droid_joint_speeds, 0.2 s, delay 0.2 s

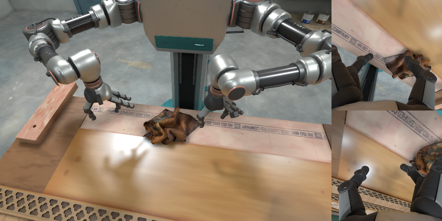R joints 87 52 -82 105 -91 95 109, 499 -251 845, 1 0 -100, -56 83 0, 74, tips 0 -52 146, 23 102 130, 0 40 147, -23 102 130. L joints 93 42 -93 111 -88 88 14, 457 165 831, 0 0 -100, 57 -82 0, 74, tips 0 52 145, 23 -103 129, 0 -40 147, -23 -103 129. Torso joints 541. Base. Camera 957 118 1456, -63 -17 -76, -20 98 -6

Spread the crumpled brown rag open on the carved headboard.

[-0.02, 0.16, -0.03, 0.42, 0.01, -0.01, -0.35, 0.62, 0.000, 0.023, 0.000, 0.000, 0.000, 0.000, 0.000, 0.000, 0.000, 0.000, 0.000, 0.000, -0.15, -0.15, -0.08, 0.30, -0.17, -0.10, 1.06, 0.62, 0.000, -0.024, 0.000, 0.000, 0.000, 0.000, 0.000, 0.003, 0.000, 0.000, 0.000, 0.000, -0.015, 0.000, 0.000, 0.00]
